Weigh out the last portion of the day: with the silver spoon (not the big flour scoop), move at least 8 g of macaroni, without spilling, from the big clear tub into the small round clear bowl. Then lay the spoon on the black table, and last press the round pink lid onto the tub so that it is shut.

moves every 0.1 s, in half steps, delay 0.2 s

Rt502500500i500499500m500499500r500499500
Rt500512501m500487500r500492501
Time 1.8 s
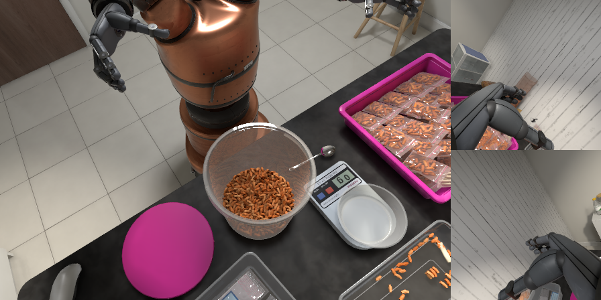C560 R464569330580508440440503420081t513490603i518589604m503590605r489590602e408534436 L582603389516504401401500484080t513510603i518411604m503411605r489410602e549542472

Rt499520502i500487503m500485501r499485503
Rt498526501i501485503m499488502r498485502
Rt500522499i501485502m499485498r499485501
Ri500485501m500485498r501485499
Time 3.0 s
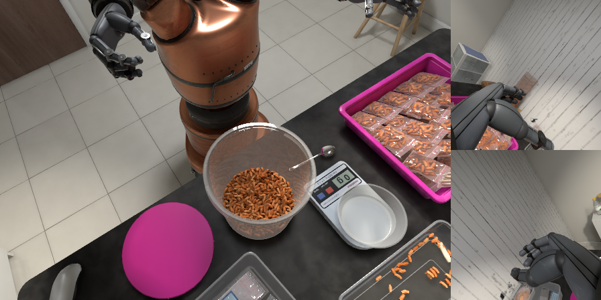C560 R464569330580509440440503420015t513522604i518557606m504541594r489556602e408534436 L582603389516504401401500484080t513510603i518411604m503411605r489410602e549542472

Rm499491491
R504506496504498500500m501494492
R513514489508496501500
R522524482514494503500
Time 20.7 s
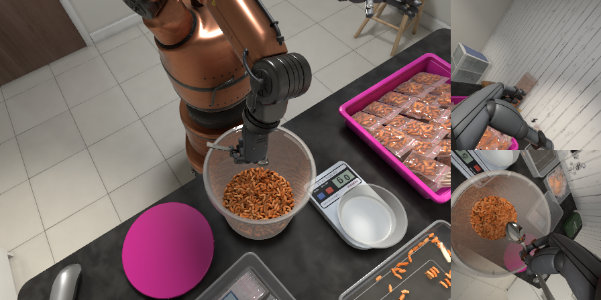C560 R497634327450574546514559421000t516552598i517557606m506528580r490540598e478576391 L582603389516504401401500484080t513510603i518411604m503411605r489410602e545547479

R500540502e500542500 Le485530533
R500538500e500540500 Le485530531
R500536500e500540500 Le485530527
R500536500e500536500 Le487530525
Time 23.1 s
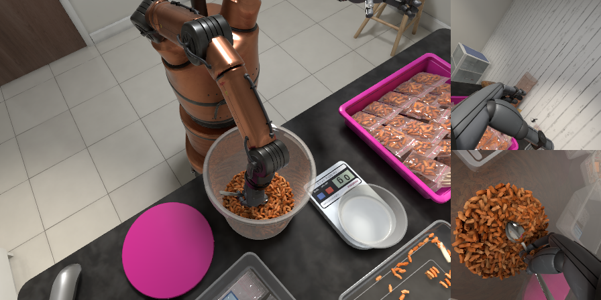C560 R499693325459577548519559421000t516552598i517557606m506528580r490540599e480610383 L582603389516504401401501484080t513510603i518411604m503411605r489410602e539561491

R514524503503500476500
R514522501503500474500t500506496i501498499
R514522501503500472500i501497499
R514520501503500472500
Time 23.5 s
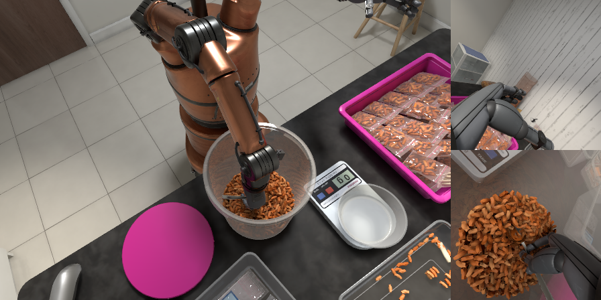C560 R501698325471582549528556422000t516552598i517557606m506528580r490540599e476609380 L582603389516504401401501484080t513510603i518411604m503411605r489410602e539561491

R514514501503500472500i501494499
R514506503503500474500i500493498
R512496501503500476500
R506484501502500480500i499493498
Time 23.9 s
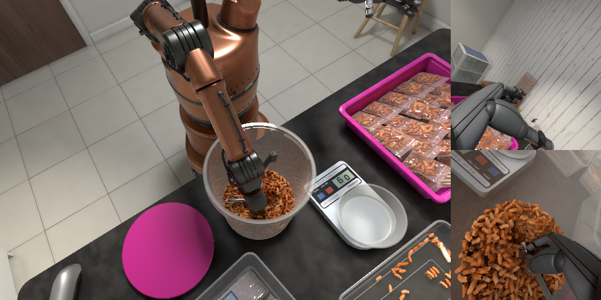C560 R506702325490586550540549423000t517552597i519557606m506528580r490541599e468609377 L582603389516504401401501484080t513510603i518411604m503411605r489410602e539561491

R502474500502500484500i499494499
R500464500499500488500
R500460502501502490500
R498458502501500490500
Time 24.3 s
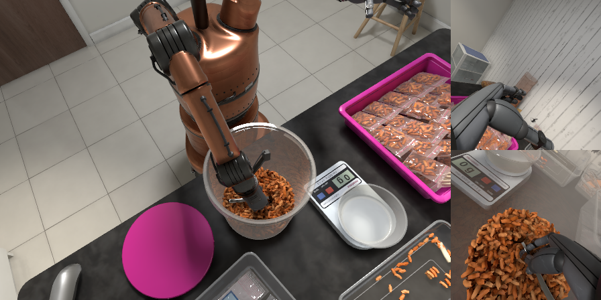C560 R507699325500586551546545424000t517552597i518558605m506528580r490540599e462605376 L582603389516504401401501484080t513510603i518411604m503411605r489410602e539561491

R498454500501500488500
R496446500501500488500
R496440500501500488500
R496434500501500488500
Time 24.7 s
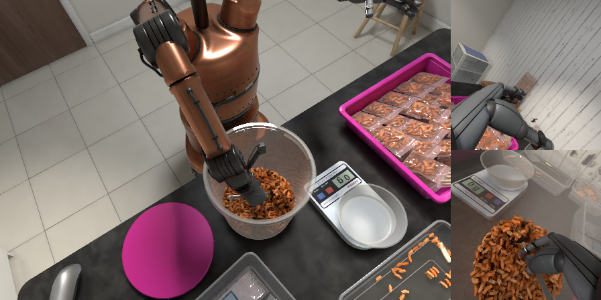C560 R507687326508586551550541424000t517552597i518558606m506528580r490540599e456599377 L582603389516504401401501484080t513510603i518411604m503411605r489410602e539561491

R498430500503500488500
R496422500501500488500
R496418500501500490500
R494414499501504494500
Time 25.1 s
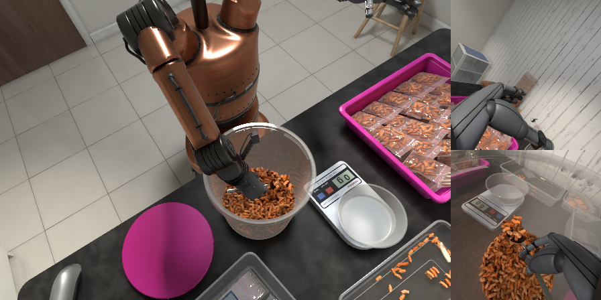C560 R506674325515584552553538424000t517552597i518558606m506528580r490540599e450592379 L582603389516504401401501484080t513510603i518411604m503411605r489410602e539561491

R496412500501510494500
R496414500501518494500
R498418502500522496500
R500430502500522496500
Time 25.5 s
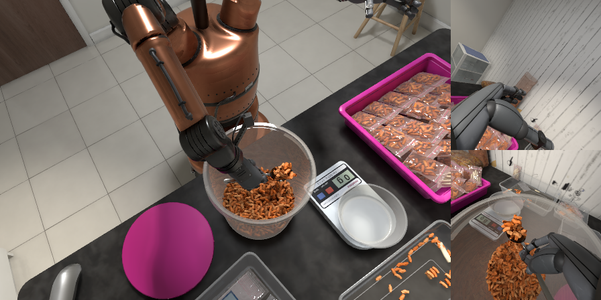C560 R505653325524583550549534420000t517552597i518558606m506528580r490540599e447584385 L582603389516504401401501484080t513510603i518411604m503411605r489410602e539561491

R500444500500520496500
R500462500500516498500
R500476500500510500500
hold
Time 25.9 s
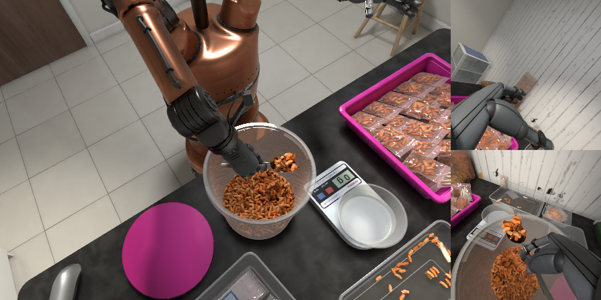C560 R506642325533582547538534414000t517552597i518558606m506528580r490540599e445578391 L582603389516504401401501484080t513510603i518411604m503411605r489410602e539561491

R500496500
hold
hold
hold
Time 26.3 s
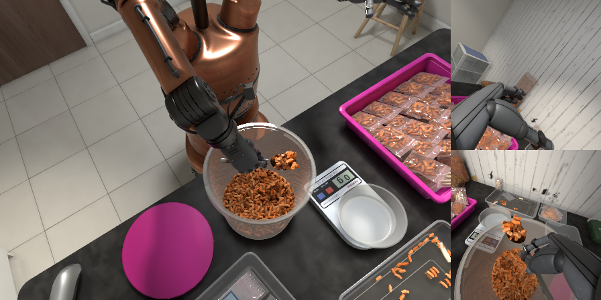C560 R506640325534582546536534413000t517552597i518558606m506528580r490540599e445577391 L582603389516504401401501484080t513510603i518411604m503411605r489410602e539561491

hold
R506500501500502500500
R514498501500506500500
R526498503500508500500
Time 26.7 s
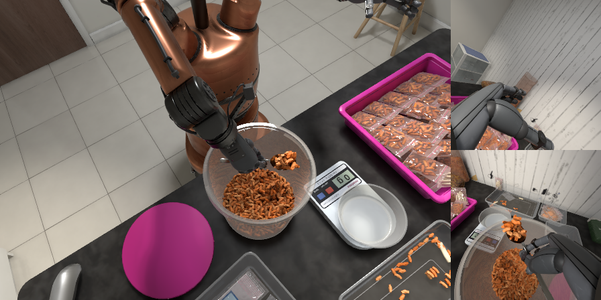C560 R506640325534582546536534413000t517552597i518558606m506528580r490540599e445577391 L582603389516504401401501484080t513510603i518411604m503411605r489410602e539561491

R538498504498512500500
R554498504498518500500
R568498505500522500500
R578498506500524500500
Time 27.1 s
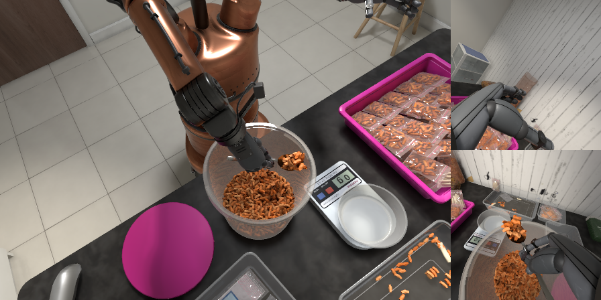C560 R514640326538582542527533410000t517552597i518558606m506528580r490540599e450577393 L582603389516504401401501484080t513510603i518411604m503411605r489410602e539561491

R584498505498528500500
R586496505498528500500
R586496507500528500500
R586500507500528500500
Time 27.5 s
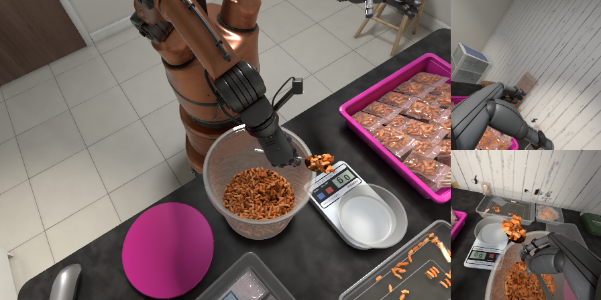C560 R530639326545582535511533406000t517552597i518558606m506528580r490540599e464579395 L582603389516504401401501484080t513510603i518411604m503411605r489410602e539561491

R584502505498528500500
R578508504498526500500
R570518505500522498500
R562530504500520498500
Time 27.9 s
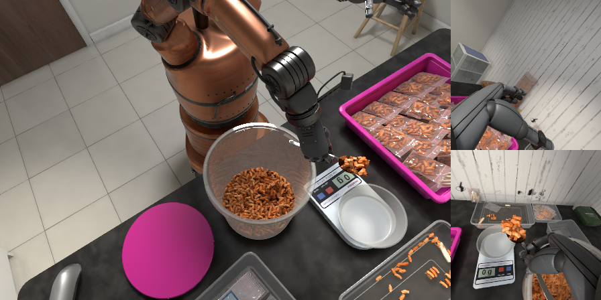C560 R551640327551583523489533406000t517552597i518558606m506528580r490540599e480587399 L582603389516504401401501484080t513510603i518411604m503411605r489410602e539561491

R554538502498518500500
R544548501500514500500
R534558498500512500500
R526570497500510500500
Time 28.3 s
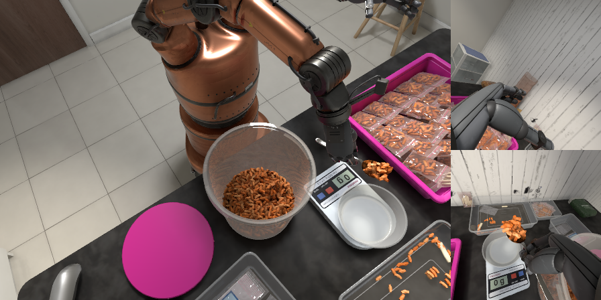C560 R563648327554582517477534409000t517552597i518558606m506528580r490540599e490598399 L582603389516504401401501484080t513510603i518411604m503411605r489410602e539561491

R521578496500506500500
R517582496500504500500
R514584497498504500500
R510582497498504500500
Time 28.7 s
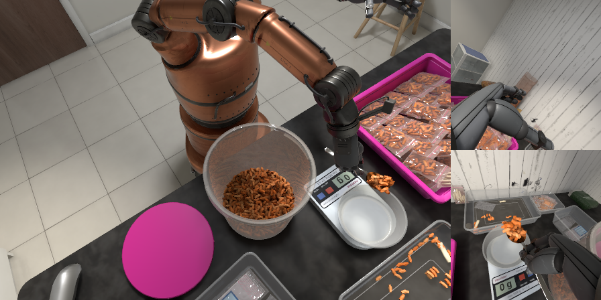C560 R568662326555583514472534410000t517552597i518558606m506528580r490540599e496610398 L582603389516504401401501484080t513510603i518411604m503411605r489410602e539561491

R508578497500504500500
R506564497
R502548498498498502500
R498532496493492505500
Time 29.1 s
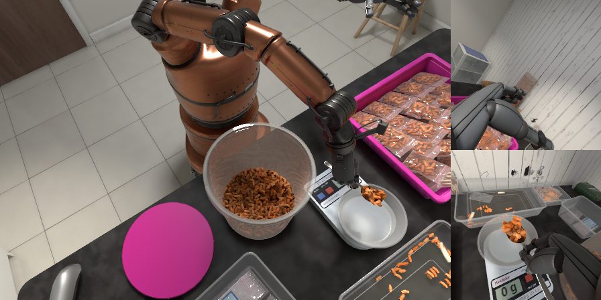C560 R570680325555583512470533411000t517552597i518558606m506528580r490540599e499621396 L582603389516504401401501484080t513510603i518411604m503411605r489410602e539561491

R495518493489484511500
R493508491484480516500
R493502491482476520500
R493500491480474520500
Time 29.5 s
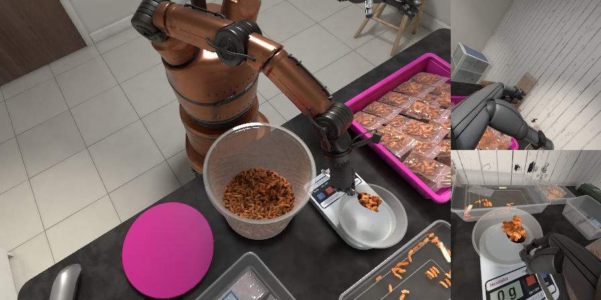C560 R569687323547588511477524406000t517552597i518558606m506528580r490540599e499625396 L582603389516504401401501484080t513510603i518411604m503411605r489410602e539561491

R493502491480474520500
R493502491482476520500
R493502491482476520500
R493500491480476520500
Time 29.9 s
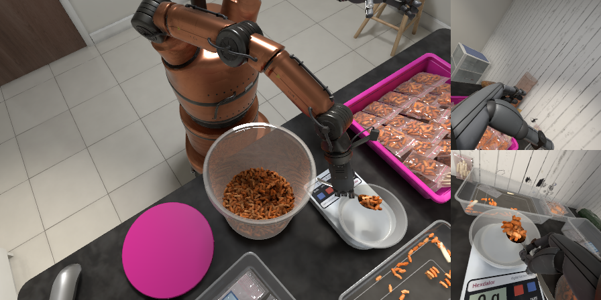C560 R567688322533594506491510401000t517552597i518558606m506528580r490540599e500626397 L582603389516504401401501484080t513510603i518411604m503411605r489410602e539561491

R493498491480478522500
R493498491479480524500
R495500491479480524500
R497500494481480524500
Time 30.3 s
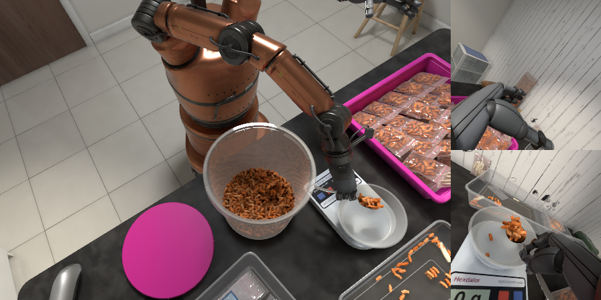C560 R565688319514599495510493401000t517552597i518558606m506528580r490540599e501626399 L582603389516504401401501484080t513510603i518411604m503411605r489410602e539561491

R495498493479482526500
R495500493479482526500
R497500494479482524500
R497498494477482524500
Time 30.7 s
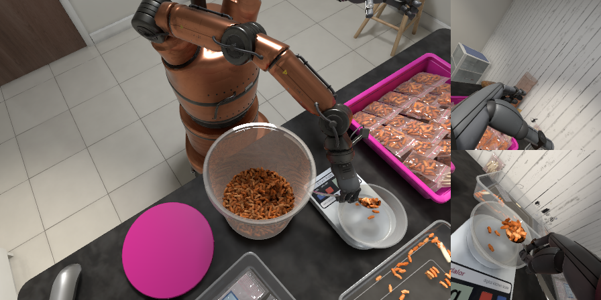C560 R564688317498598483524484404000t517552597i518558606m506528580r490540599e503629401 L582603389516504401401501484080t513510603i518411604m503411605r489410602e539561491

R499498494477482524500
R500498496475484524500
R503498494475486524500
R504498496475486524500
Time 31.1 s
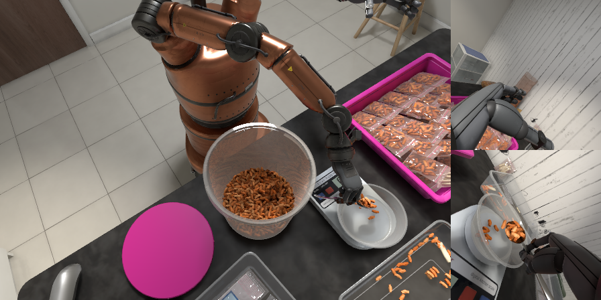C560 R563688315482591463542473413000t517552597i518558606m506528580r490540599e506631405 L582603389516504401401501484080t513510603i518411604m503411605r489410602e539561491

R505498494473486523500
R505498494474486521500
R504498496476484522500
R507500495476484522500
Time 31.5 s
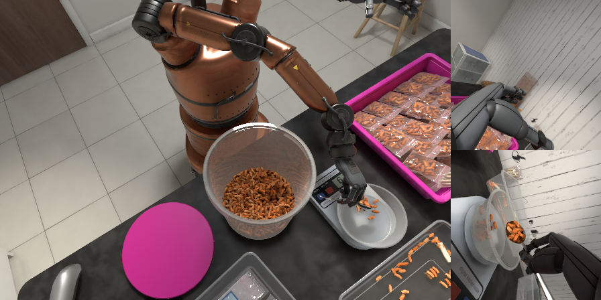C560 R563687313473580447555468423000t517552597i518557606m506528580r490540599e508637409 L582603389516504401401501484080t513510603i518411604m503411605r489410602e539561491

R507502493474482521500
R509502491474480521500
R511502493476480522500
R509504491476480520500
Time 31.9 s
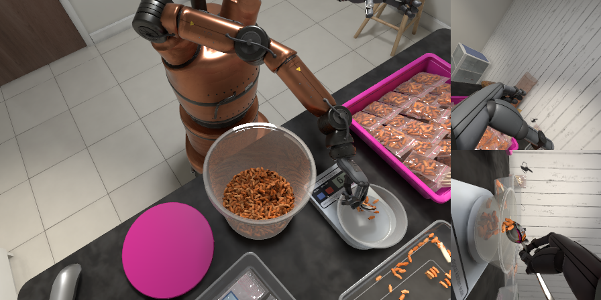C560 R565687311469561427571465440000t517552597i518557606m506528580r490540599e510643412 L582603389516504401401501484080t513510603i518411604m503411605r489410602e539561491

R507502491478482518500
R504502496487490511500
R502500500496496504500
hold
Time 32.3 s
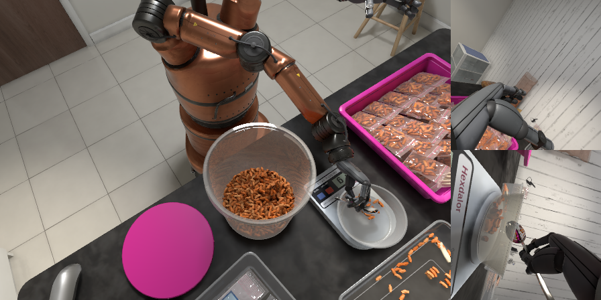C560 R567687309471546416582467453000t517552597i518557606m506528580r490540599e509649414 L582603389516504401401501484080t513510603i518411604m503411605r489410602e539561491

R500498500
R500498500
R498490502502504496500
R496480504507506493500
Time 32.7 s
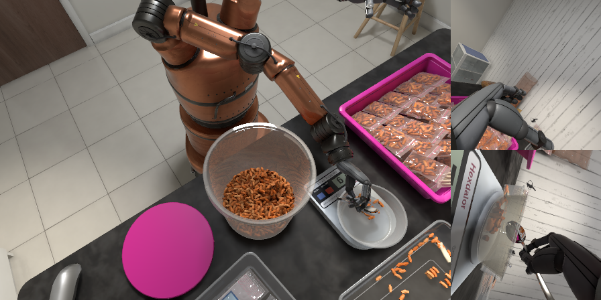C560 R567687309471546416583467454000t517552597i518557606m506528580r490540599e509650414 L582603389516504401401501484080t513510603i518411604m503411605r489410602e539561491

R495466508513512487500
R493454509520516484500
R493446513524518480500
R490446515526520479500
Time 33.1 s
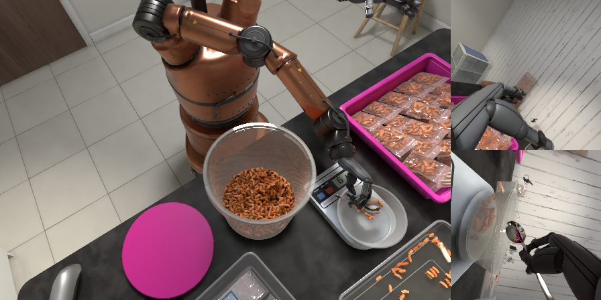C560 R565679311469558425574465443000t517552597i518557606m506528580r490540599e511641415 L582603389516504401401501484080t513510603i518411604m503411605r489410602e539561491

R490444515526520479500
R489442513526518481500
R483438512526516485500
R477434512526512487500
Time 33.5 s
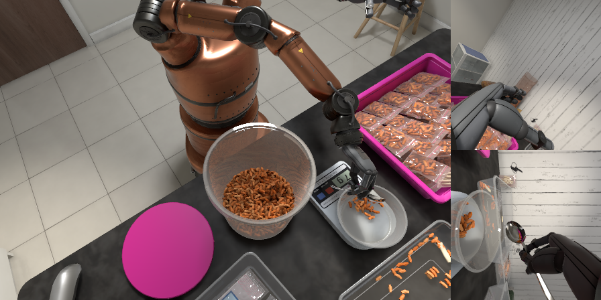C560 R563668314470576442559467427000t517552597i518557606m506528580r490540599e509624413 L582603389516504401401501484080t513510603i518411604m503411605r489410602e539561491

R469426511527506489500
R461420510529502491500
R453414509529498495500e446408482
R449410509530492497500e438414477
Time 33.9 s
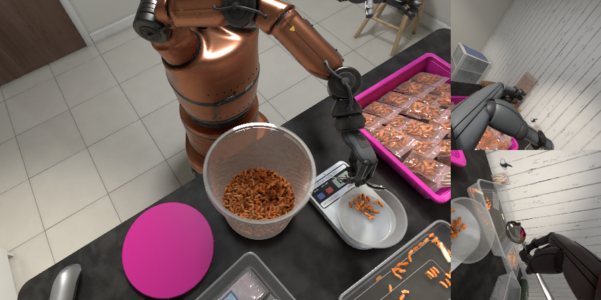C560 R557654317474587458554477419000t517552597i518557606m506528580r490540599e502605411 L582603389516504401401501484080t513510603i518411604m503411605r489410602e539561491

R445410508530490501500e431426471
R441412506528490503500
R437422505528492505500
R435434505527492509500
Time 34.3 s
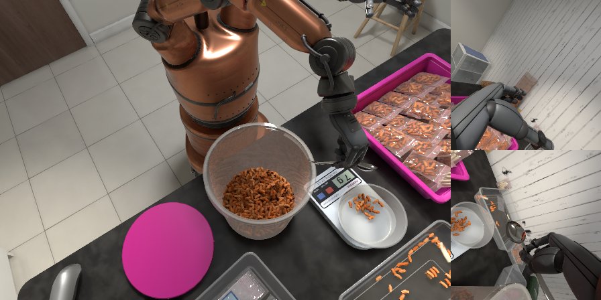C560 R545636320477594476560494420000t517552597i518557606m506528580r490540599e488589406 L582603389516504401401501484080t513510603i518411604m503411605r489410602e539561491

R431450503527492513500
R425464502526494517500
R421478502524496523500
R417488501521498526500
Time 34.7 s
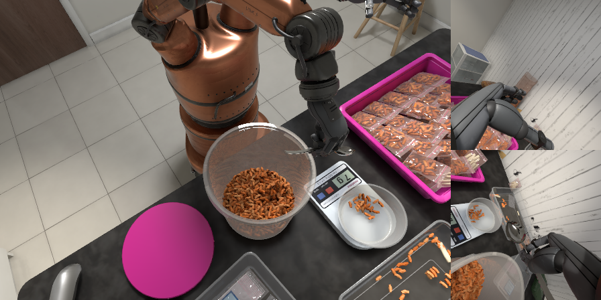C560 R530624321470595494564515424000t517552597i518557606m506528580r490540599e478585399 L582603389516504401401501484080t513510603i518411604m503411605r489410602e539561491

R414500499521498530500
R412510499519498532500
R410514499519498532500
R411514501519498532500
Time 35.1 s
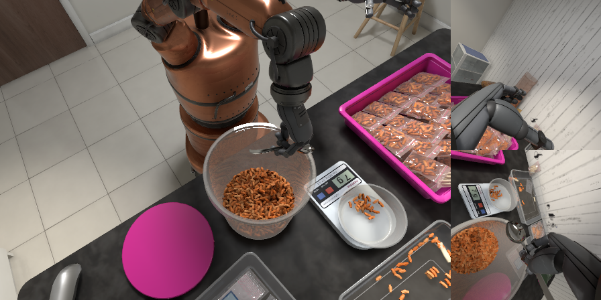C560 R508624322448585509558543431000t517552597i518558606m506528580r490540599e474586395 L582603389516504401401501484080t513510603i518411604m503411605r489410602e539561491

R428512500515498528500
R450508501510498519500
R474504499505500511500
hold
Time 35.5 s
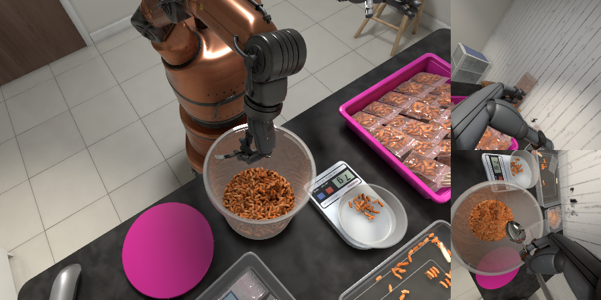C560 R495626323434574516551559437000t517552597i518558606m506528580r490540599e472587393 L582603389516504401401501484080t513510603i518411604m503411605r489410602e539561491

hold
hold
R502544498
R505590494
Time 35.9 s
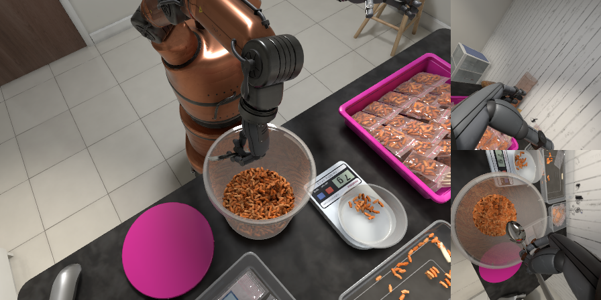C560 R494626322433573516549560437000t517552597i518558606m506528580r490540599e472587392 L582603389516504401401501484080t513510603i518411604m503411605r489410602e539561491

R507610493500498500500
R507608493
R507608493
R507608493
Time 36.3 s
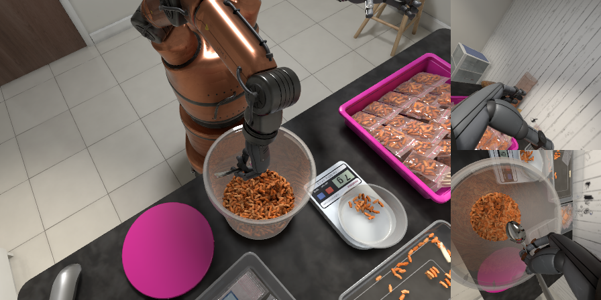C560 R495648321433572516550560437000t517552597i518558606m506528580r490540599e474589391 L582603389516504401401501484080t513510603i518411604m503411605r489410602e539561491

R507608493
R505606492
R505598494
R504588496500498498500
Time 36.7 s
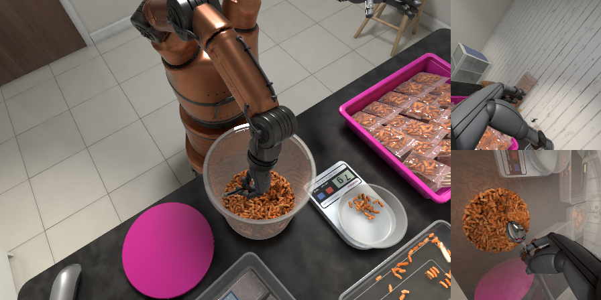C560 R497672319433572516550560437000t517552597i518558606m506528580r490540599e477598387 L582603389516504401401501484080t513510603i518411604m503411605r489410602e539561491

R506568499501498494500
R504550502503498492500
R504538504505498490500
R505534507505500488500
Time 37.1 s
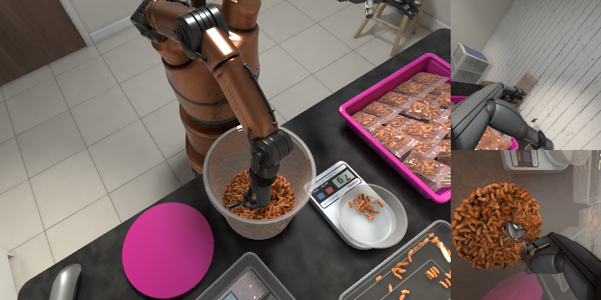C560 R498687319435574516552559439000t517552597i518558606m506528580r490540599e479606384 L582603389516504401401501484080t513510603i518411604m503411605r489410602e539561491

R505530507505500486500
R507528507510498485500
R509526507512498481500
R511526509512500477500t500506496i500497499
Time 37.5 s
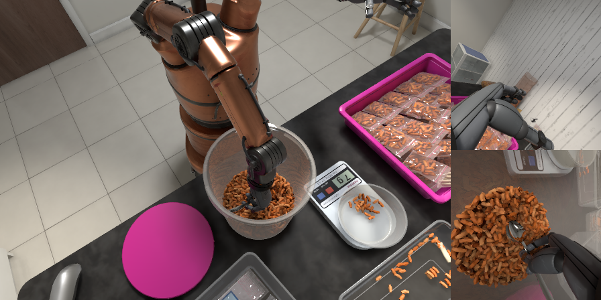C560 R499695320442579519558557442000t517552597i518558606m506528580r490540599e476608381 L582603389516504401401501484080t513510603i518411604m503411605r489410602e539561491

R509524511514500477500i500496499
R511522511516500478500i500494499
R511518511516500478500t500505497i500494499
R511514511515500475500
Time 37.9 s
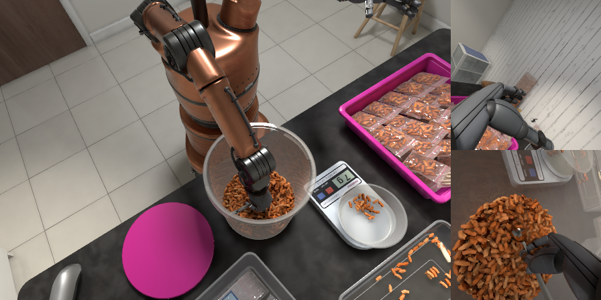C560 R503701322458586529569551449000t517552597i518558606m506528580r490540599e470611377 L582603389516504401401501484080t513510603i518411604m503411605r489410602e539561491

R511502509512500477500i501494499
R507492507512500481500
R504480504512500485500t499506496
R502468502509500487500e484490498
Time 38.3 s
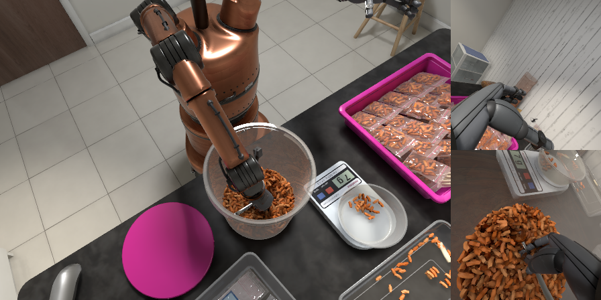C560 R505701324471588538576545454000t517552597i519558606m506527580r490540599e463613373 L582603389516504401401501484080t513510603i518411604m503411605r489410602e539561491

R498460500507500489500
R498456500505500490500
R498454498505500490500
R498448498507500491500
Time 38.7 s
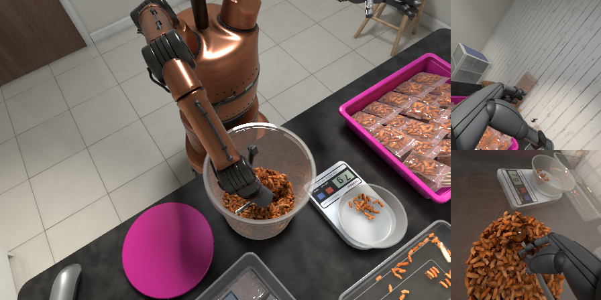C560 R505692325478588542580540456000t517552597i519558606m506527580r490540599e460610373 L582603389516504401401501484080t513510603i518411604m503411605r489410602e539561491

R496440498509500491500
R498432500509500489500
R498426500507500489500
R496420498505500490500
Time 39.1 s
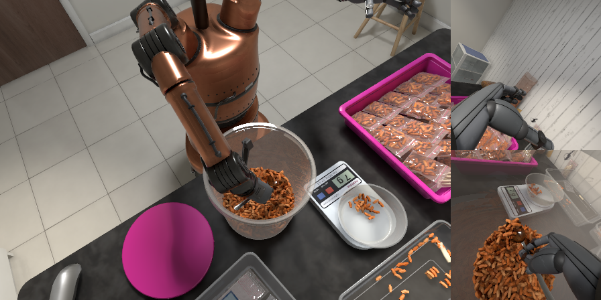C560 R505681324484587546583537458000t517552597i519558606m506527580r490540599e456606373 L582603389516504401401501484080t513510603i518411604m503411605r489410602e539561491

R494418497505500492500
R494416495505504494500
R494422495504512496500
R496430496502518496500
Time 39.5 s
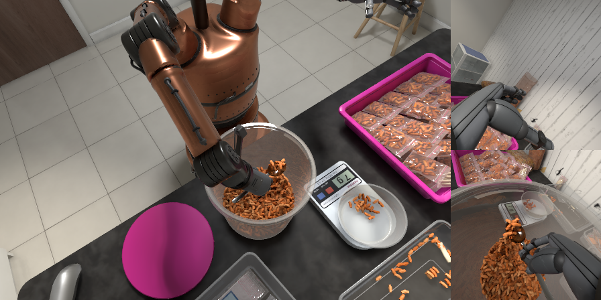C560 R504661324491586550584533457000t517552597i519558606m506527580r490540599e452600375 L582603389516504401401501484080t513510603i518411604m503411605r489410602e539561491

R498440496502528496500
R498446496502534496500
R498452496500536498500
R498456496500536498500
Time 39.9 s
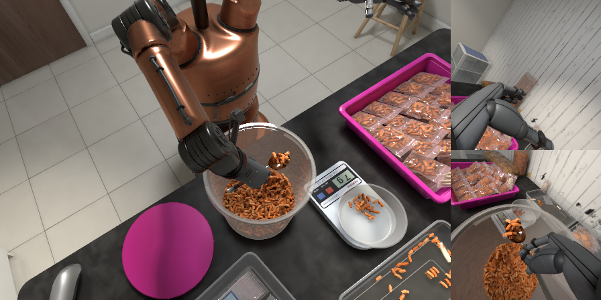C560 R504650323502586552576532443000t517552597i519558606m506527580r490540599e449593379 L582603389516504401401501484080t513510603i518411604m503411605r489410602e539561491

R500462498500532498500
R500468498500524498500
R498478498500516498500
R498486500500510500500
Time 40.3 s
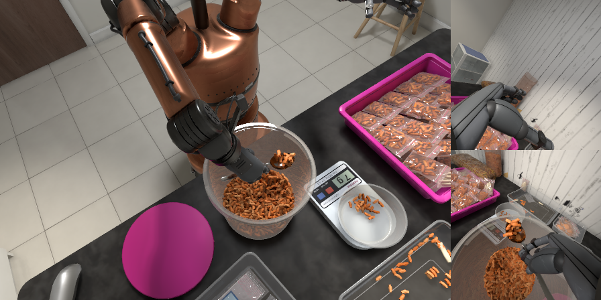C560 R504641322516585549560531426000t517552597i519558606m506527580r490540599e447585384 L582603389516504401401501484080t513510603i518411604m503411605r489410602e539561491

hold
R502498500
hold
hold
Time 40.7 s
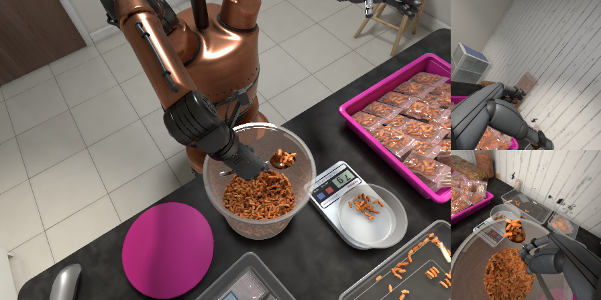C560 R504640322518585549557531424000t517552597i519558606m506527580r490540599e447584385 L582603389516504401401501484080t513510603i518411604m503411605r489410602e539561491

hold
hold
hold
hold
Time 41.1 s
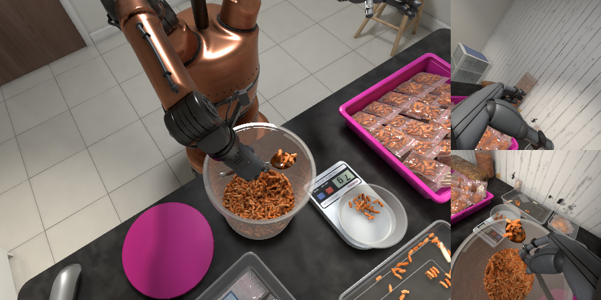C560 R504640322517585549558531425000t517552597i519558606m506527580r490540599e447584385 L582603389516504401401501484080t513510603i518411604m503411605r489410602e539561491

hold
hold
hold
hold
